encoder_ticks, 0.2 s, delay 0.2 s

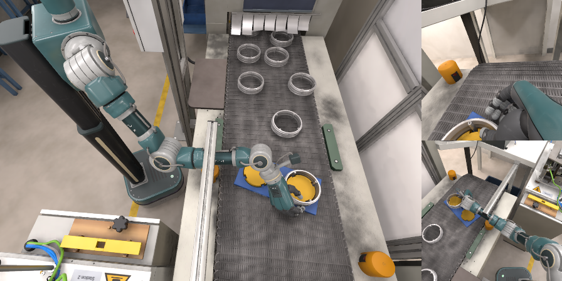R joints 19 34 23 72 -17 -64 114, 523 -688 928, 67 -33 -67, -50 -86 -8, 21, tips 15 27 124, 20 63 125, 4 63 125, -13 60 122, -28 63 109. Torso joints 760. Base. Camera 189 -742 1660, 19 48 -86, 91 -40 -3
2259,2432,2314,2868,1853,1319,3342,21,15,27,124,20,63,125,4,63,125,-13,60,122,-28,63,109,760,0,0,2048

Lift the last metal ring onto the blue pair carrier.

2254,2430,2314,2882,1842,1321,3349,28,15,25,124,21,68,125,4,69,125,-13,69,122,-27,71,109,760,0,0,2048
